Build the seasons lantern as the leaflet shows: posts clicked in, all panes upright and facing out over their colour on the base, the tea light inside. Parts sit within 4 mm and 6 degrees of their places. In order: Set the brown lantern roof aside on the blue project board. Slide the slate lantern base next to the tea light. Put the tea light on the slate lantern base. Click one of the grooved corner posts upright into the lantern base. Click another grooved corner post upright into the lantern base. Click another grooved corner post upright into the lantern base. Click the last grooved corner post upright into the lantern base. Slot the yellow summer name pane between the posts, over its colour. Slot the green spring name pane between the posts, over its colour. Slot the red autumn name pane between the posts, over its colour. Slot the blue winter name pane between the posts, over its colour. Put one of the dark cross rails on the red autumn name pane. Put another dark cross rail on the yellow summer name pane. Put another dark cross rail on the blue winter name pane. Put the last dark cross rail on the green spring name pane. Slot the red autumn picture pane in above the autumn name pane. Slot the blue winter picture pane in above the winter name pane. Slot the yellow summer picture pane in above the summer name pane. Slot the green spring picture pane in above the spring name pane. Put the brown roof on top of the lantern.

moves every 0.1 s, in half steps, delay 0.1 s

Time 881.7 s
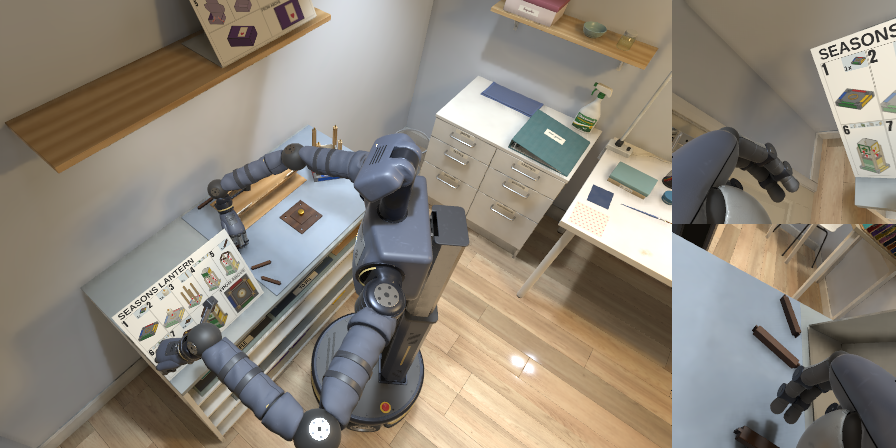C553 R420840486500600500552500415030t515524625i523570625m506569625r490540566l478539560e474761519 L411775345500600500600500492025t515473624i524433625m507433625r490459566l478461559e499731294

L500498500
hold
hold
hold
R500508500t500507499i500495500m500495500 L502500499
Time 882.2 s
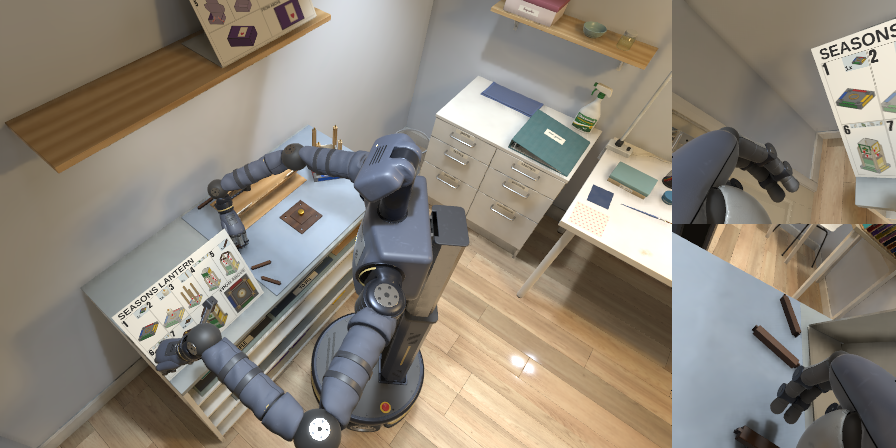C553 R420840486500600500552500415030t515524625i523570625m506569625r490540566l478539560e474761519 L411775345500600500600500492025t515473624i524433625m507433625r490459566l478461559e499731294

R500516500
R502526499t500506500i500495500m500495500
R500532500500498500500t500504500i500495500m500495500
R501530502t500503500i500495500m500495500
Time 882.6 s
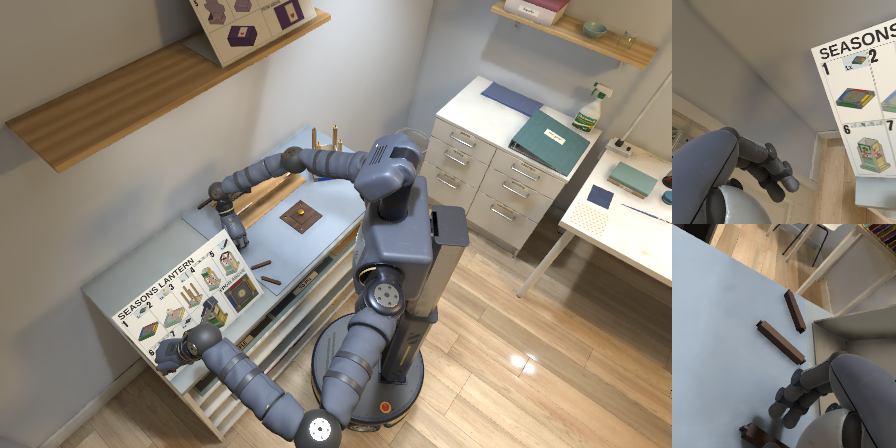C553 R421844486500600500552500415018t515531624i523564625m506564625r490540566l478539560e474763517 L411775345500600500600500492025t515473624i524433625m507433625r490459566l478461559e499731294

R500522500t500504500i500495500m500495500
R500510500t500504500i500495500m500495500 L500500500
Rt500504500i500495500m500495500
Rt500502499i500499499m500499499
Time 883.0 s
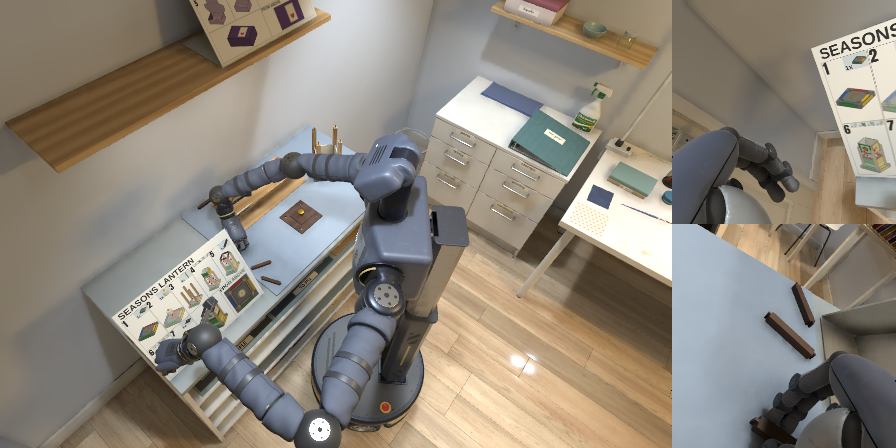C553 R421848486500600500553500415009t515534625i524559626m506558626r490540566l478539560e473766514 L411775345500600500600500492025t515473624i524433625m507433625r490459566l478461559e499731294

Rt501508497i499497498m500497497r500500498l501500499
Rt501514495i499495498m499495497r500500497l501500497
Rt501515495i499494498m499493497r500500497
Ri499493498r500500497l501500497
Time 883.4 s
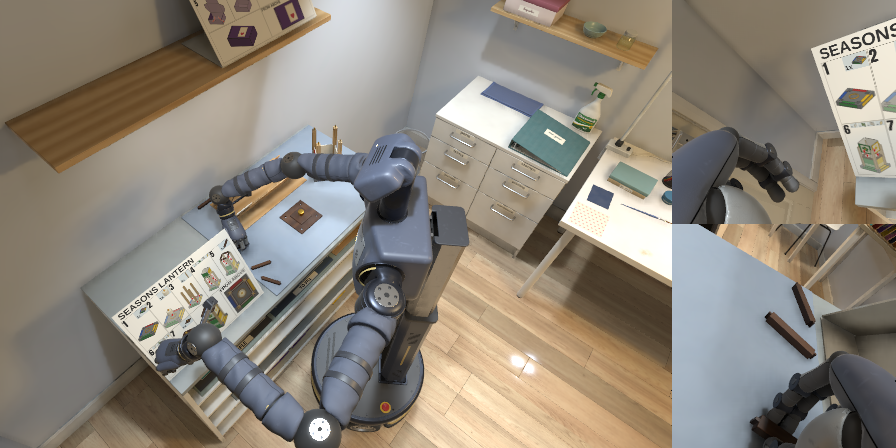C553 R421848486500600500553500415008t515536624i524558625m506558625r490540564l479539558e473766514 L411775345501600500600500492025t515473624i524433625m507433625r490459566l478461559e499731294

Rt501513496r500500497
Rr500500497l500500498
Rr500500497l500500498
R500498500
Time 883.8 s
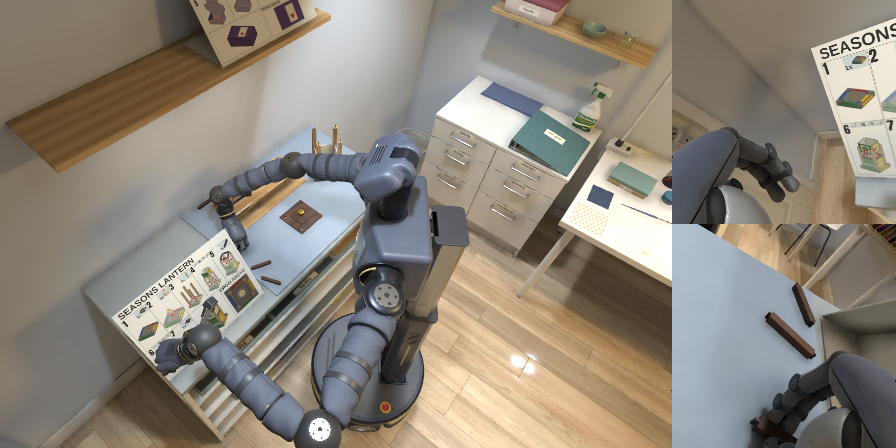C553 R421848486500600500552500415007t515536624i524558625m506558625r490540561l479539555e473766514 L411775345500600500600500492025t515473624i524433625m507433625r490459566l478461559e499731294

R500488500r500501497l500501498
R500474500
R500450500
R500424500r499501499l500501499e504450539
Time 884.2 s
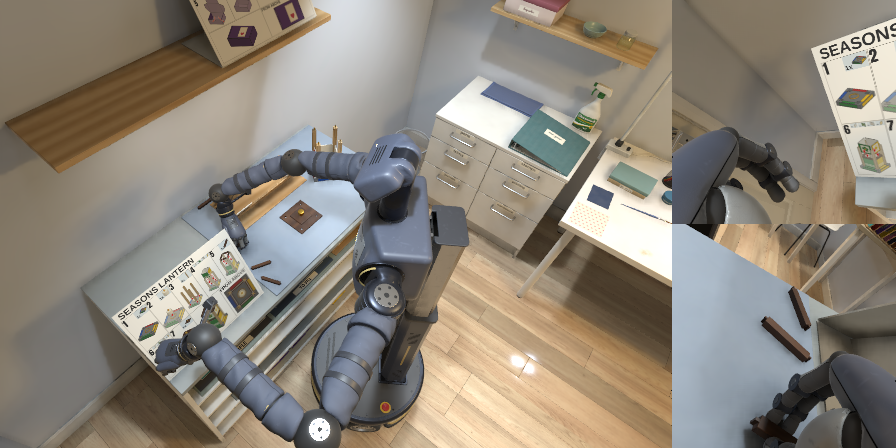C553 R421845486500600500552500415007t515536624i524558625m506558625r490541557l479540552e474764516 L411775345501600500600500492025t515473624i524433625m507433625r490459566l478461559e499731294

R500402500e506438543
R502388499e508436542
R500382500r500501499l500501499e509440535
R500382500e508442527
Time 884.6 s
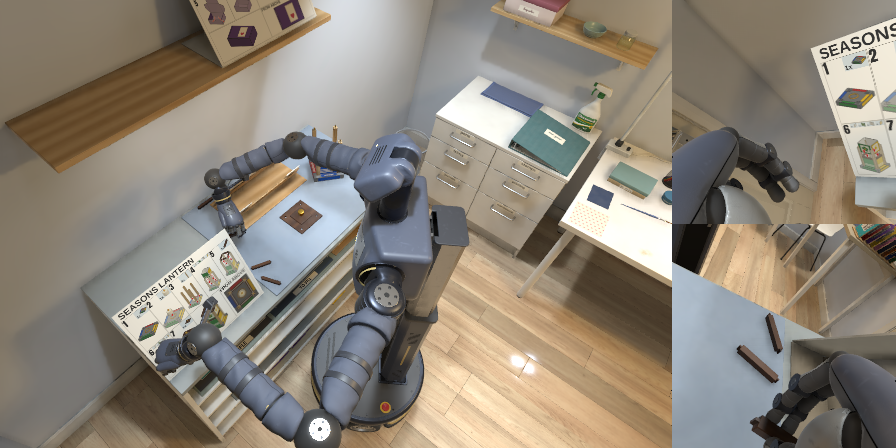C553 R421823486500600500553501415007t515536624i524558625m506558625r490541557l478541552e475752525 L411775345501600500600499492025t515473624i524433625m507433625r490459566l478461559e499731294

R500392500e508450520
R500406500e505458513
R500430500e503470507
R500454500e501476502 Le500498500
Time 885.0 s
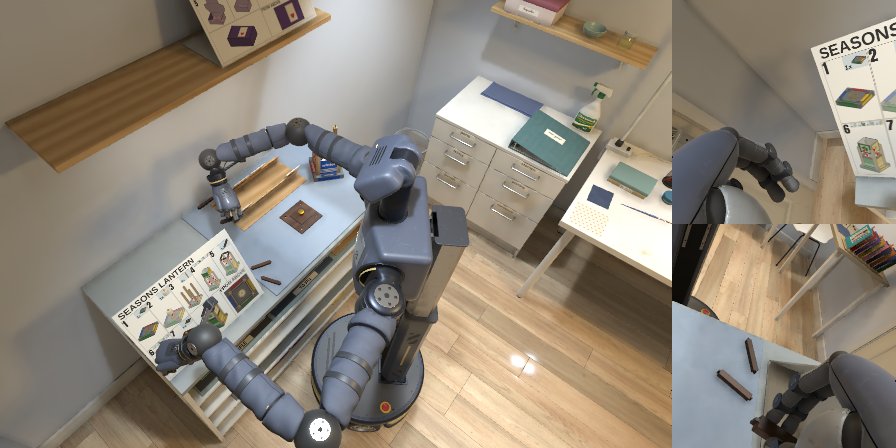C553 R420801486500600500552500415007t515536624i524558625m506558625r490542556l478542551e477742530 L411775345500600500600500492025t515473624i524433625m507433625r490459566l478461559e499732294

R501482502
R500492500
hold
R500500500
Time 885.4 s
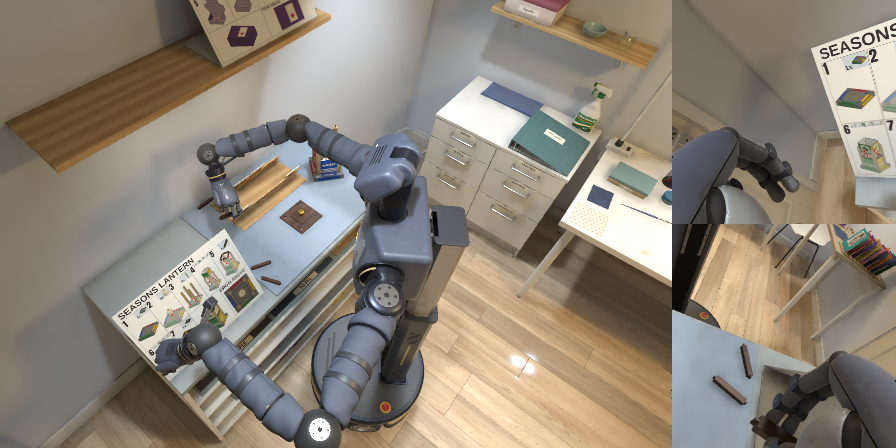C553 R421797486500600500553500415007t515536624i524558625m506558625r490542556l478542551e477738530 L411775345500600500600500492025t515473624i524433625m507433625r490459566l478461559e499731294

hold
B500500492
B500500479
B500500463
R500502506 L499498507 B500500449
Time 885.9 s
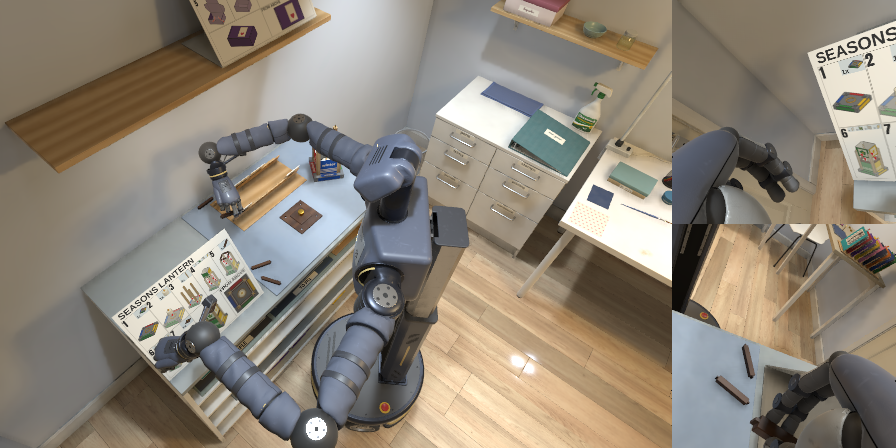C553 R422797489500600500550500414007t515536624i524558625m506558625r490542556l478542551e480738532 L409775348500600500599500490025t515473624i524433625m507433625r490459566l478461559e496731295

B500500438
R503500505 B500500431
L501500502 B500500428
B500500427
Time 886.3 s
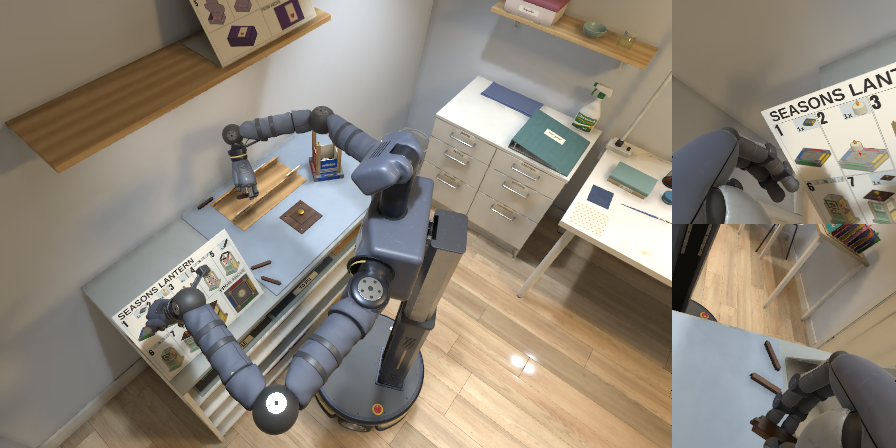C553 R436798512500600500535500406007t515536624i524558625m506558625r490542556l478542551e500738544 L398775375501600500596499473025t515473624i524433625m507433625r490459566l478461559e475731308

B500500429
R500500500 B500500436
B500500445
B500500457
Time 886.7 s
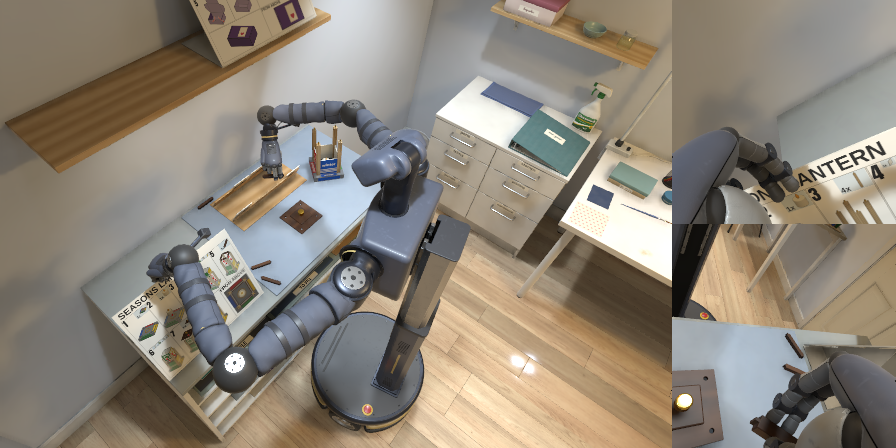C553 R455797533500600500517500401007t515536624i524558625m506558625r490542556l478542551e526738553 L392775406501600500590499455025t515473624i524433625m507433625r490459566l478461559e452731327

R498498496 B500500471
L500500494 B500500487
R497498495 L499500492
L500500494
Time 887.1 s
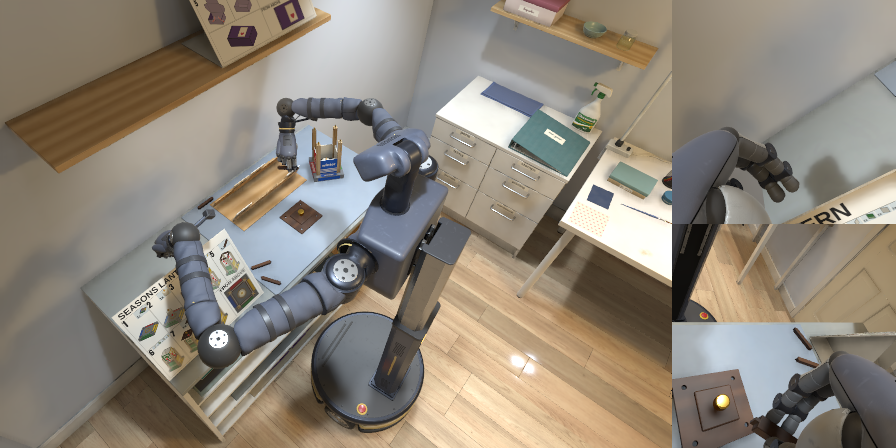C553 R468797544500600500505500400007t515536624i524558625m506558625r490542556l478542551e539739555 L391775425500600500584499445025t515473624i524433625m507433625r490459566l478461559e444731337

hold
hold
hold
R505498509500508500500
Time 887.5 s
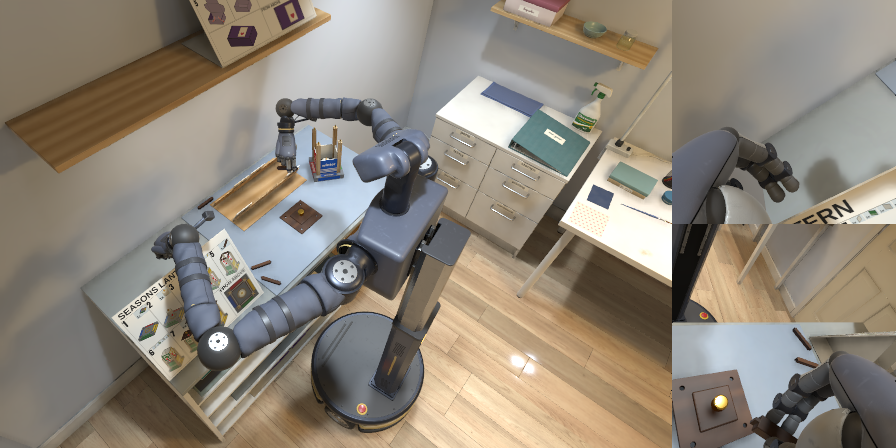C553 R467797543500600500505500400007t515536624i524558625m506558625r490542556l478542551e538738555 L391775424500600500584500446025t515473624i524433625m507433625r490459566l478461559e444731337

R510494519500518500500
R520490535500532500500i498492497m500494498r500501500
R527488552499544502500
R534488565499554502500
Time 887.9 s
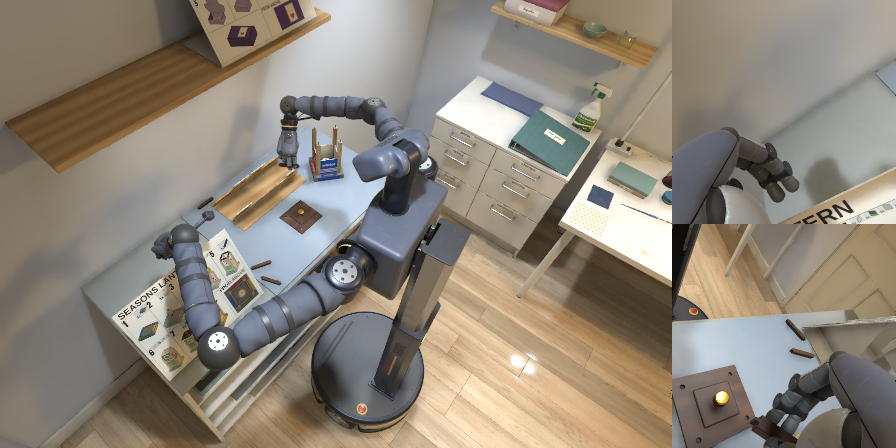C553 R469797546500600500496500400007t515536624i524558625m506558625r490542556l478542551e543738557 L391775424501600500584500446025t515473624i524433625m507433625r490459566l478461559e444731337

R537486571499560502500e579490522
R539484572500562500500e582488514
R537484571500562500500e580490510
R536488569500562500500e573492506
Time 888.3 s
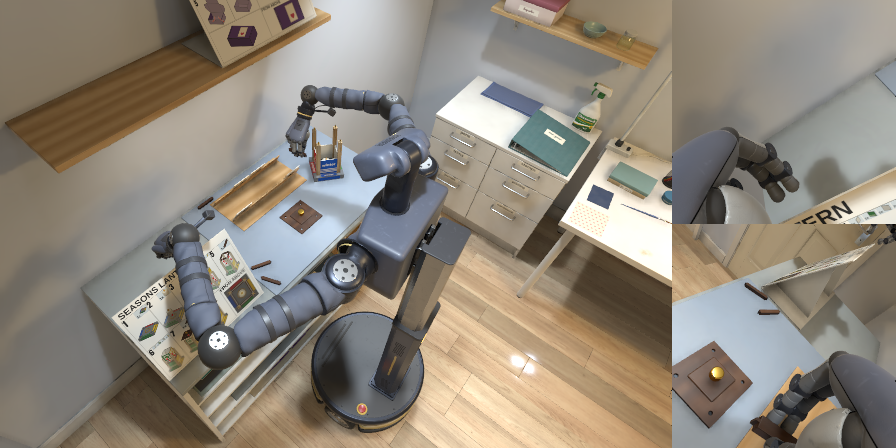C553 R477793562500600500452499413007t515535624i523558625m506558625r490543556l478542551e559737561 L391775424500600500584500446025t515473624i524433625m507433625r490459566l478461559e444731337

R537488571499564502500e573492504
R539490572499564502500e571492500
R537494571500560500500
R532502561500552500500
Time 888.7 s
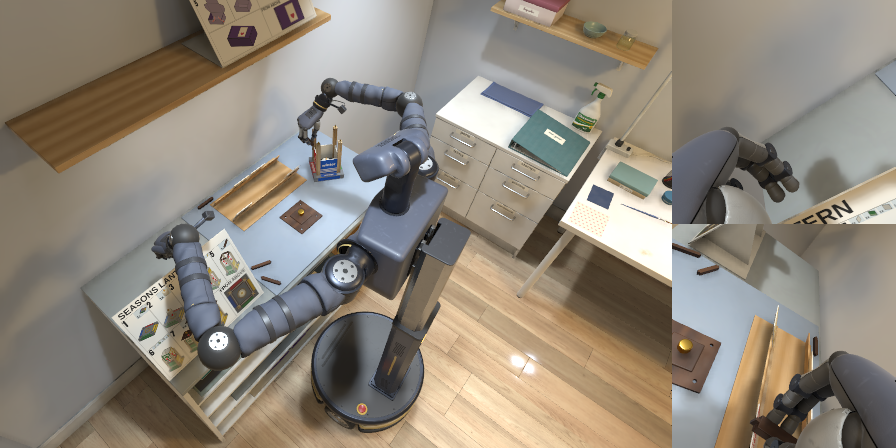C553 R485791577499600499417499444007t515535624i523558625m506558625r490543556l478542551e575735562 L391775424501600500584499446025t515473624i524433625m507433625r490459566l478461559e444731337

R525512547502544501500
R515516531502528501500
R509516518500514500500
R503510505500506500500
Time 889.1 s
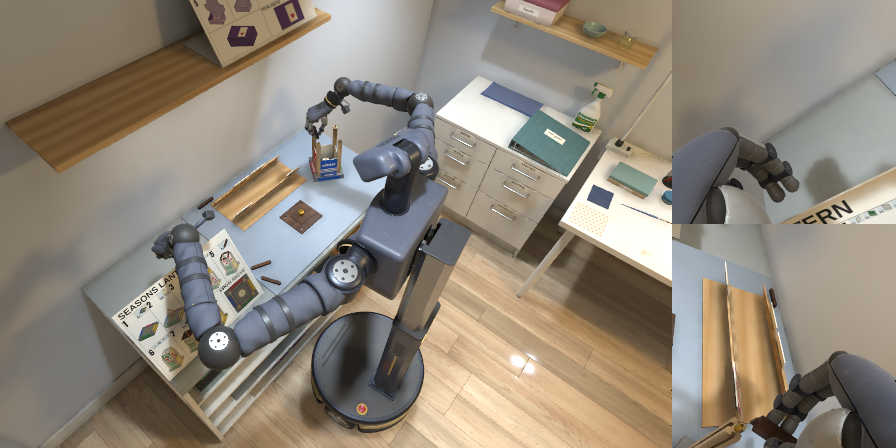C553 R490793588498600500404498473007t515535624i523558625m506558625r490543556l478542551e583735561 L391775424500600500584500446025t515473624i524433625m507433625r490459566l478461559e444731337

hold
R500500500501500498500
hold
hold
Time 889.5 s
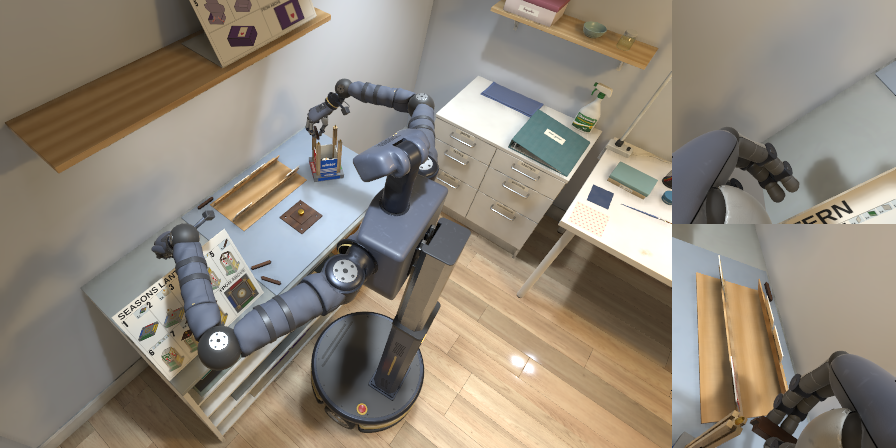C553 R491794589498600499403498476007t515535624i523558625m506558625r490543556l478542551e583736561 L391775424500600500584500446025t515473624i524433625m507433625r490459566l478461559e444731337

hold
R501506498500500503500
R503512497
R503516497499498504500
R500516497
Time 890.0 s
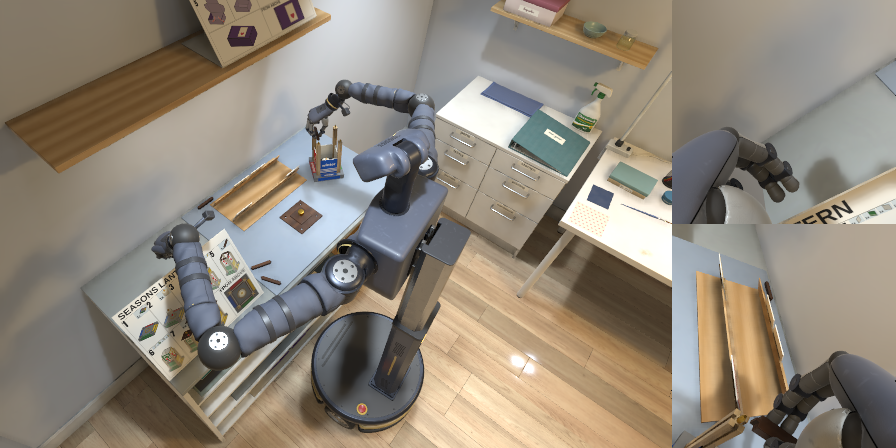C553 R491795589498600500403498476007t515535624i523558625m506558625r490543556l478542551e584736561 L391775424500600500584500446025t515473624i524433625m507433625r490459566l478461559e444731337

R498518499
R494514500
R497512500
R501510498
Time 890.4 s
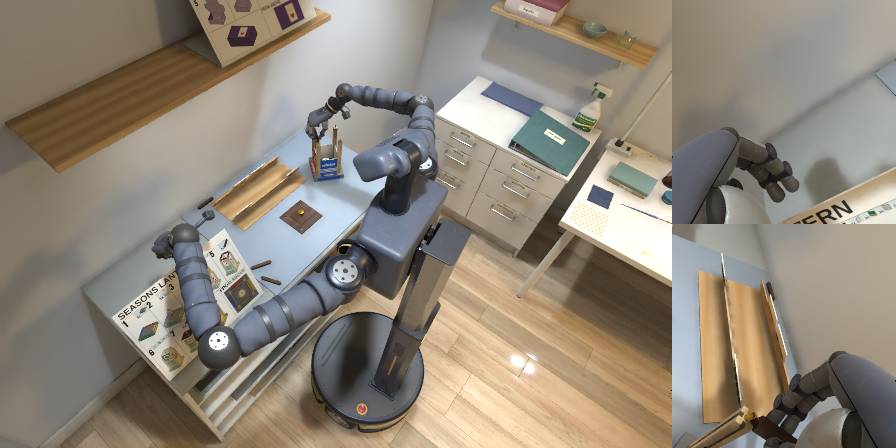C553 R491799588496600499403496475007t515535624i523558625m506558625r490543556l478542551e584738561 L391775424500600500584500446025t515473624i524433625m507433625r490459566l478461559e444731337

R501506498
Ri500493498m500494497
hold
hold
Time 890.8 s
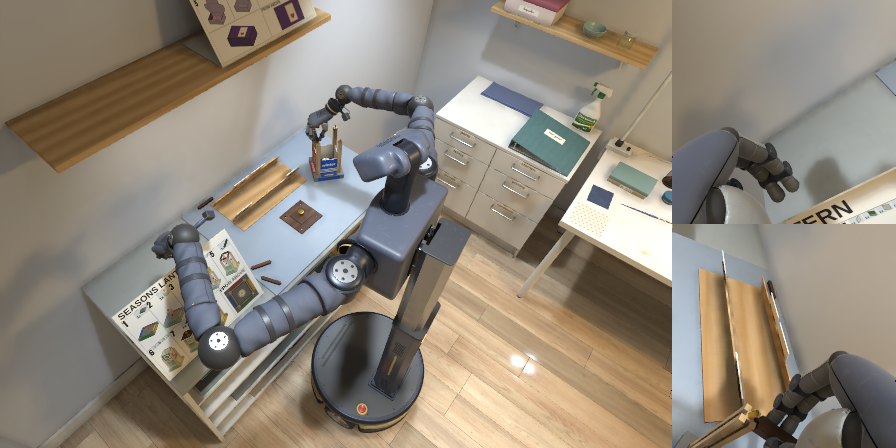C553 R491800588496600499403496475007t515535624i523558625m506558625r490543556l478542551e583738561 L391775424500600500584500446025t515473624i524433625m507433625r490459566l478461559e444731337

R500508500
R500520500
R500538500501500496500
R498554499502500491500e480506502
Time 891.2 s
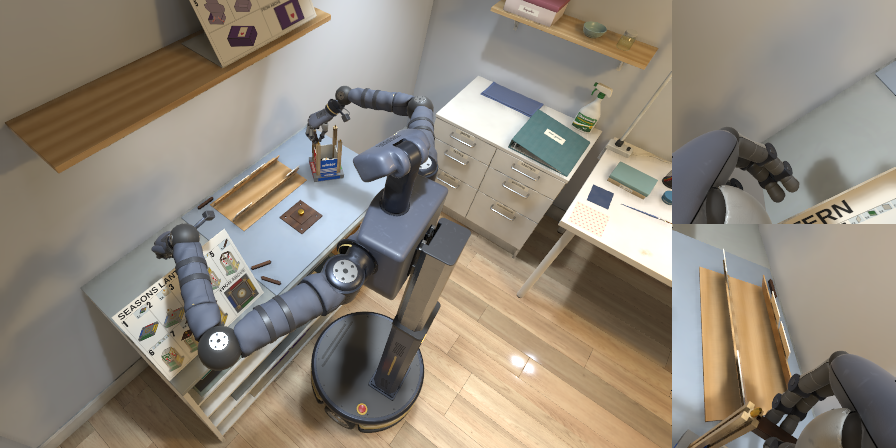C553 R491802588496600499403496475007t515535624i524558625m507557625r490543556l478542551e583739561 L391775424500600500584500446025t515473624i524433625m507433625r490459566l478461559e444731337

R498562499501500493500e473510504
R500560500
R500556500501500498500
R500546500
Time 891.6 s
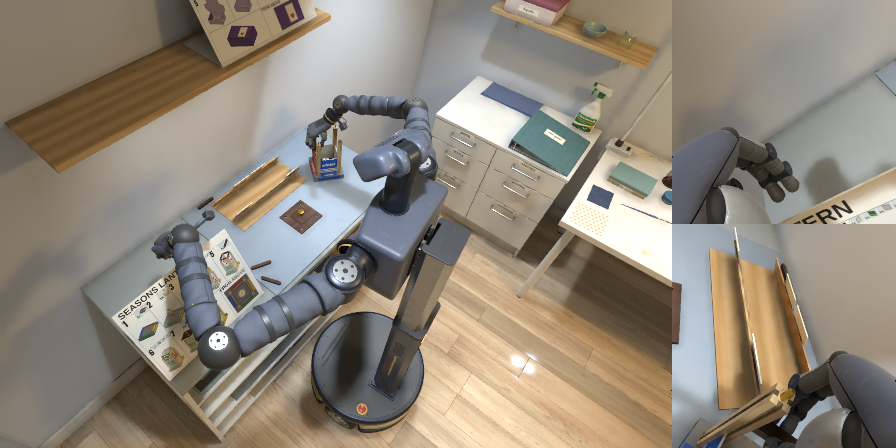C553 R491814588501600500403501475007t515535624i524558625m507557625r490543556l478542551e579741562 L391775424501600500584499446025t515473624i524433625m507433625r490459566l478461559e444731337

R500532500500500500500
R500518500
hold
hold
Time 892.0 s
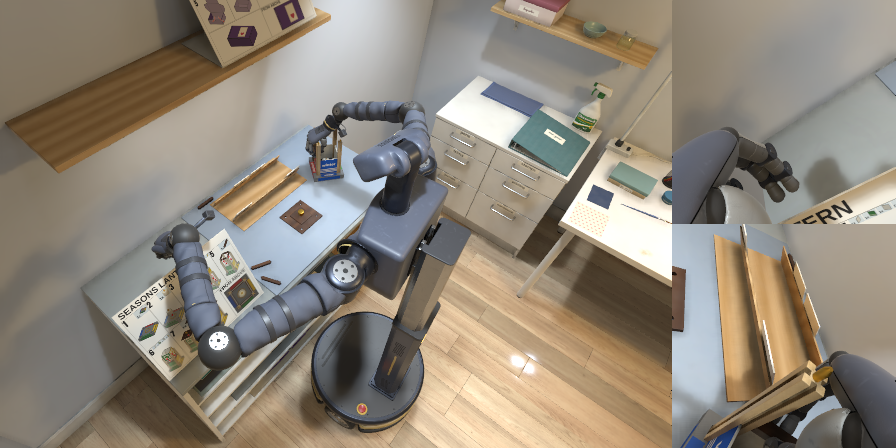C553 R490822588501600500403501475007t515535624i524557625m507557625r490543556l478542551e577745562 L391775424500600500584500446025t515473624i524433625m507433625r490459566l478461559e444731337

Rt501510497i499495498m499496498
Rt500503499i499498499m500498499
R501500498t500499500i500501500m500501500
R501498498t500498500i500502500m500502500
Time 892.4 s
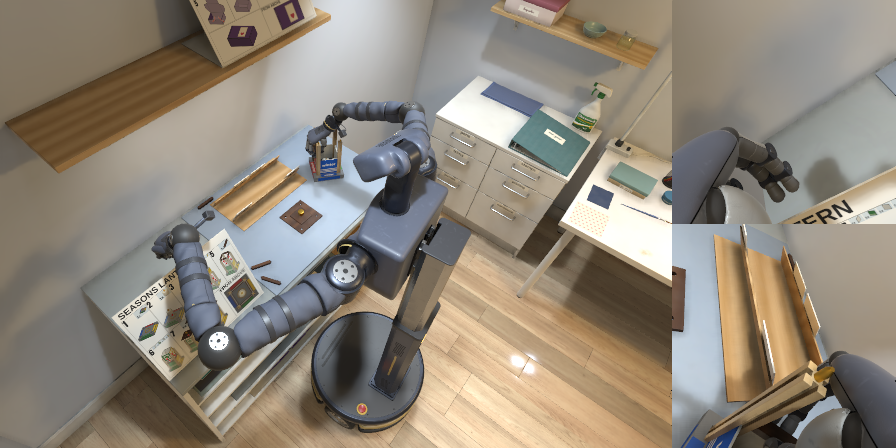C553 R491822588501600500403501475007t515535624i524557625m506557625r490543556l478542551e577745562 L391775424500600500584500446025t515473624i524433625m507433625r490459566l478461559e444731337

R502490501t500497500i500504500m500504500
R502478501t500496500i500504500m500504500
R500454500t500492500i500510500m500510500r500499502l501498502
R500432500i500508500r500498506l500499503
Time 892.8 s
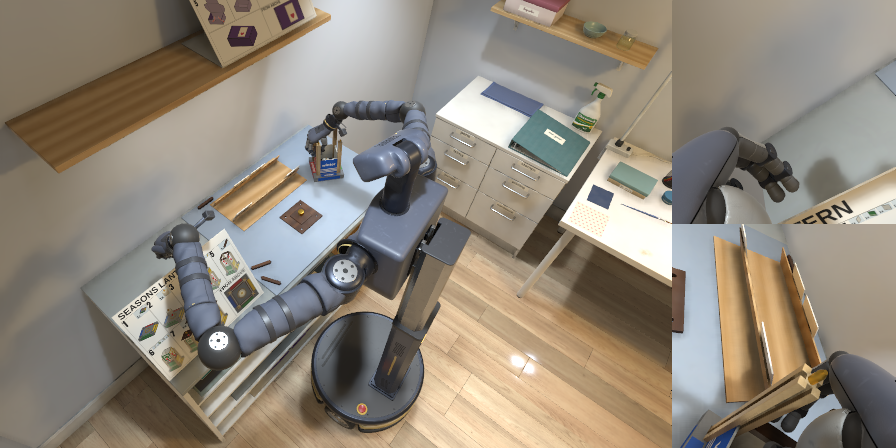C553 R491819588501600500403501475015t515531624i524561625m507561625r490543556l478542551e578744562 L391775424500600500584499446025t515473624i524433625m507433625r490459566l478461559e444731337

R501408498r500499504l500498506e517464501
R500396494500498500500l500499503e518462500
R491404477500490500500r500500502e510470498
R483426455498482499500l501500502e497480500
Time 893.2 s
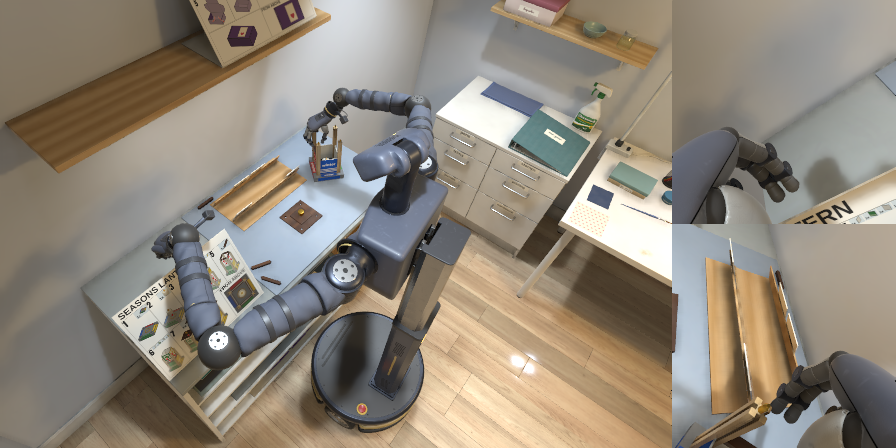C553 R491801588501600501403501475030t515525624i524569625m507570625r490541561l478540556e582737562 L391775424500600500584500446025t515473624i524433625m507433625r490459566l478461559e444731337

R472454427498470499500r500500502e486486501
R465478405500460500500r500500502e475490502
R459494390500454500500r500500502l500500502e461494503
R459500384500452500500r500500502e453498503
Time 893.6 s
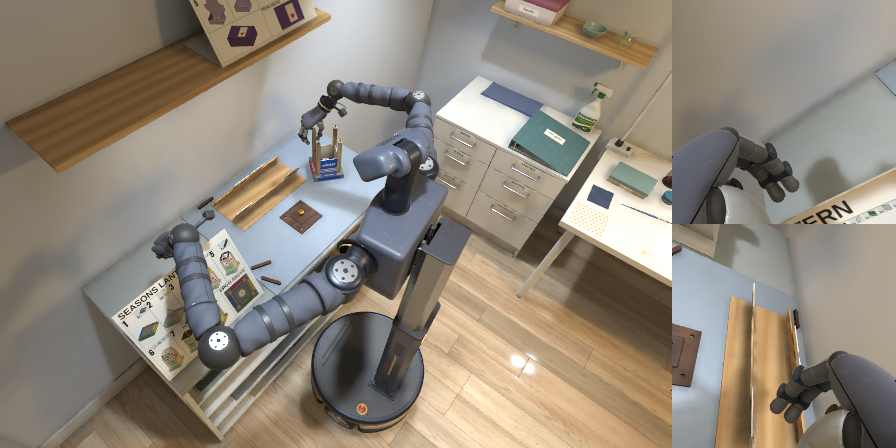C553 R487791576501600501409501459030t515524624i524569625m507570625r490541563l479539558e579734562 L391775424500600500584500446025t515473624i524433625m507433625r490459566l478461559e444731337

R457500383499452502500e443502502
R457502383497452500500r500499501e438504500
R457502383497452500500r500499501e430500496
R459502384499452502500e418498491
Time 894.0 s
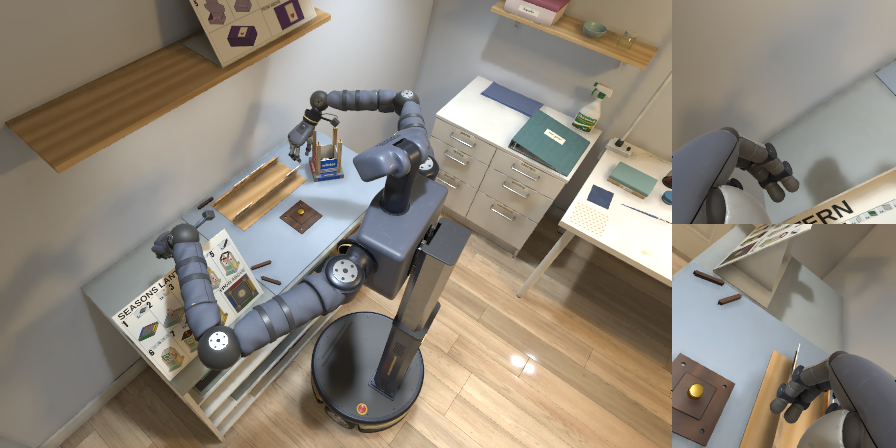C553 R478790552501600501429501430030t515524624i524569625m507570625r490541565l478539559e568734562 L391775424500600500584500446025t515473624i524433625m507433625r490459566l478461559e444731337

R458502386500452500500e415500486
R456500385500452500500e407502480
R457500383500452500500e405502473
R459502384499452502500e403508466
